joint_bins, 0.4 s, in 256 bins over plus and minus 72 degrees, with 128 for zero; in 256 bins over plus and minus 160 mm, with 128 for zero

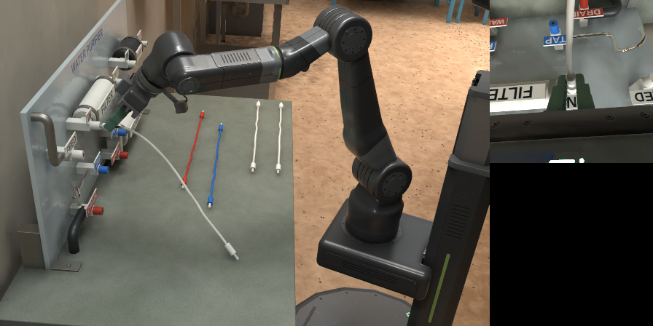R joints -49 31 60 -20 54 33, 589 425 264, 59 25 -77, -39 92 0, 12. Torso joints 292. Base. Camera -177 1374 890, 36 -78 -52, -90 -44 5

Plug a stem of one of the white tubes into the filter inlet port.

129 130 127 127 124 128 0 128 128 128 128
